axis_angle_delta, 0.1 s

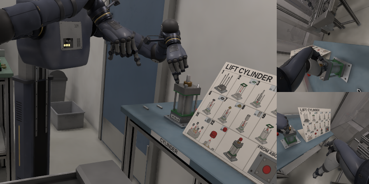R 467 -109 254, 1 26 -97, 100 -5 0, 72, tips 15 -12 123, 15 106 124, 6 44 74, -10 40 66, -21 39 60. L 552 140 168, 31 15 -94, -44 90 0, 1, tips 16 -36 124, 17 -59 125, 7 -45 62, -10 -42 56, -22 -41 51. Base. Camera 1055 -956 427, -51 82 -26, 84 54 9

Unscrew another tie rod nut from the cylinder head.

right position: 0.0 0.0 0.0; gripper: 7.2; thumb: 0.0 0.0 0.0; index: 0.0 0.0 0.0; middle: 0.0 0.0 0.1; ring: 0.0 0.0 0.0; little: 0.0 0.0 0.1
left position: 0.1 0.1 0.0; rotation: 0.00 0.01 -1.00 2.1; gripper: 0.0; thumb: 0.1 -1.1 -0.4; index: 0.1 1.1 -0.4; middle: 0.0 0.1 0.0; ring: 0.0 -0.1 0.0; little: 0.0 0.0 0.0
base: 0.0 0.0 0.0
